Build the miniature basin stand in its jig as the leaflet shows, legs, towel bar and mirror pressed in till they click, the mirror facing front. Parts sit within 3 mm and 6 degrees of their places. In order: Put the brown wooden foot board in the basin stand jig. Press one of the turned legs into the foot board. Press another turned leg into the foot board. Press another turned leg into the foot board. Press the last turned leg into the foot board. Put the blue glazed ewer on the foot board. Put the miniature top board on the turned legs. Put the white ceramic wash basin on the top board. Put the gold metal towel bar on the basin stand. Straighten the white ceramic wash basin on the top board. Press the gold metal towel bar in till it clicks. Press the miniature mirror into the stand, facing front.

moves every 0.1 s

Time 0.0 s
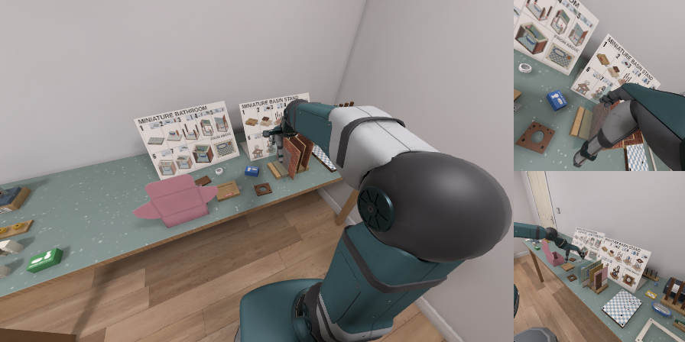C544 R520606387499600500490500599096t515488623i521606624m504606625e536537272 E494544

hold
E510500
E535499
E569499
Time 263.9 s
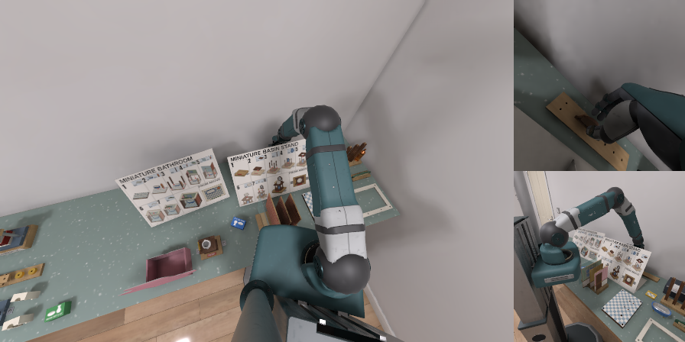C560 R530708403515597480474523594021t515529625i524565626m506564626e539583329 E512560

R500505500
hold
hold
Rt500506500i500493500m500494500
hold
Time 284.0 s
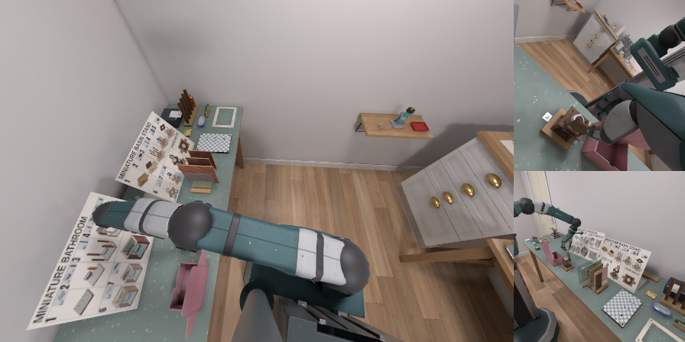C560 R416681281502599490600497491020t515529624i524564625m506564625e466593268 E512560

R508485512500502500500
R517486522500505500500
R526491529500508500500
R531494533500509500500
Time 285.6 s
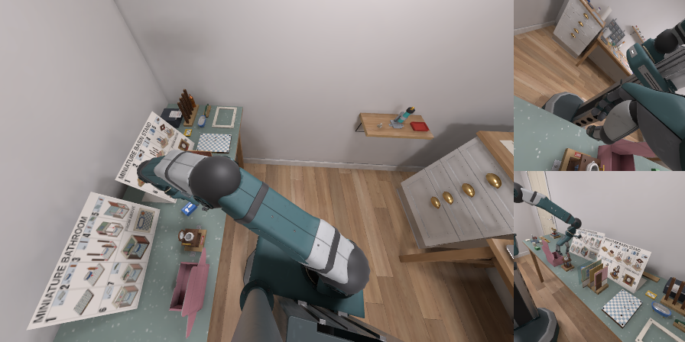C560 R440674307499599490594497467020t515529624i524564625m506564625e479575284 E512560

hold
hold
hold
hold
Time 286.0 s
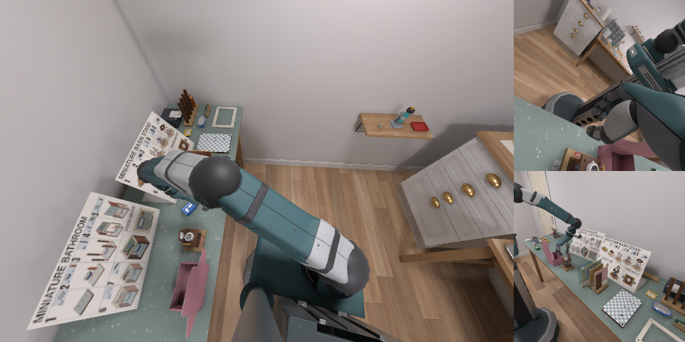C560 R440674307499599489594497467020t515529624i524564625m506564625e479575284 E512560

hold
hold
hold
hold
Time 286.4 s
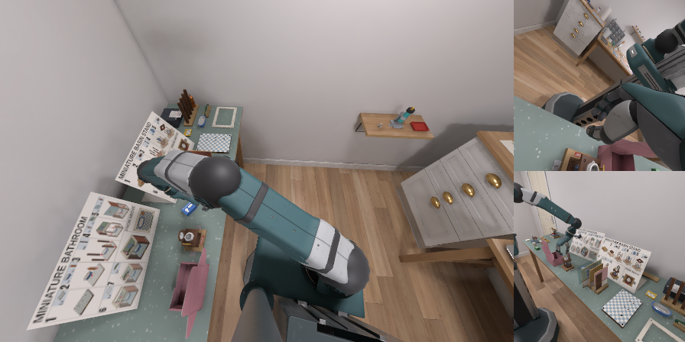C560 R440674307499599489594497467020t515529624i524564625m506564625e479575284 E512560

done
